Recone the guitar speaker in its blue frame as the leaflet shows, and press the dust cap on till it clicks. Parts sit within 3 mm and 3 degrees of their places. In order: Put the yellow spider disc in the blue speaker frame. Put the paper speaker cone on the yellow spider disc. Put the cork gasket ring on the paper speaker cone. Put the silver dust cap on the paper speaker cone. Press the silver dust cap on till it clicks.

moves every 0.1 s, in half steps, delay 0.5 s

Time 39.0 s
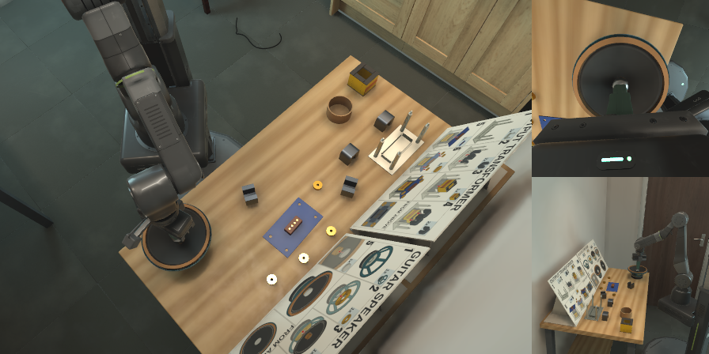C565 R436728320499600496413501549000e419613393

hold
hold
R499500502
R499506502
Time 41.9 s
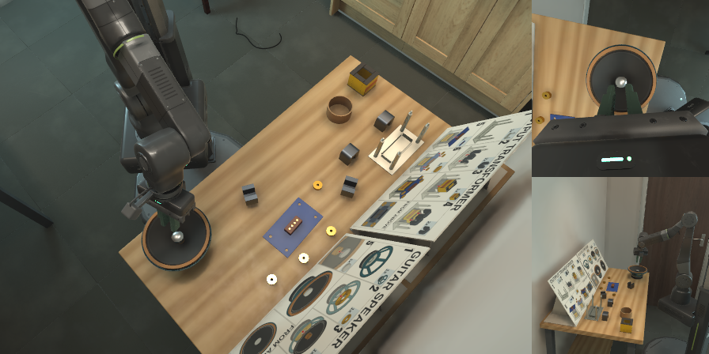C565 R437711322483594469413500549038e412610411

R508494516488500506500
R504500508
hold
R500500500500500500500
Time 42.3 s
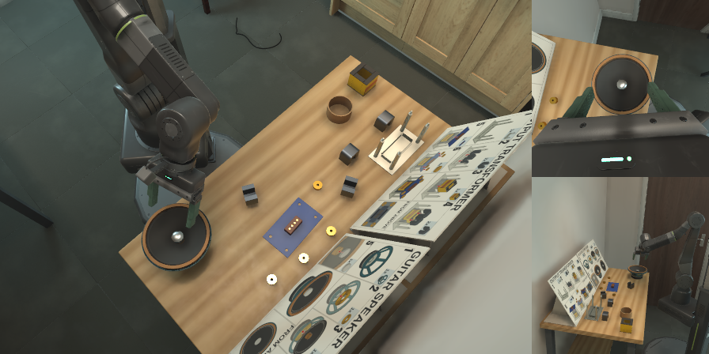C565 R440703327473583451413500549090e407609417

hold
hold
hold
hold
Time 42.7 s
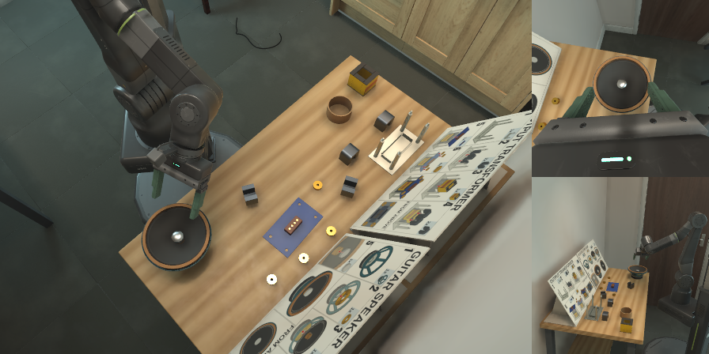C565 R441703329470579446413500549090e406609418

hold
hold
hold
hold
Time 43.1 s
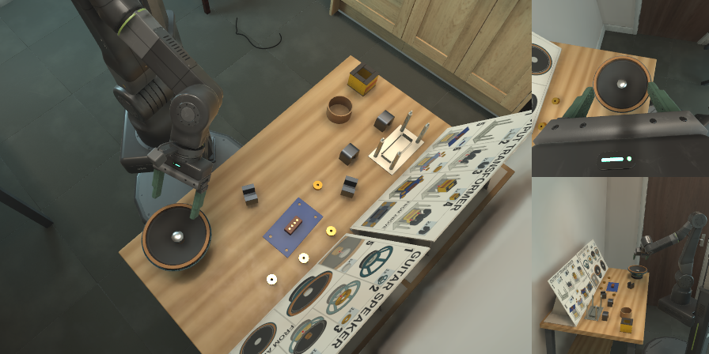C565 R441703329470579446413500549090e406609418

hold
hold
hold
hold
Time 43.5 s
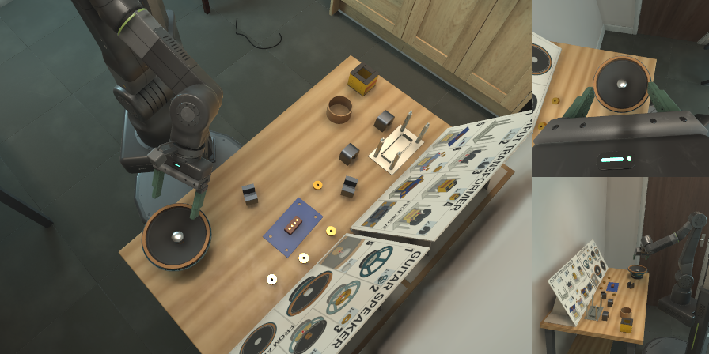C565 R441703329470579446413500549090e406609418

done
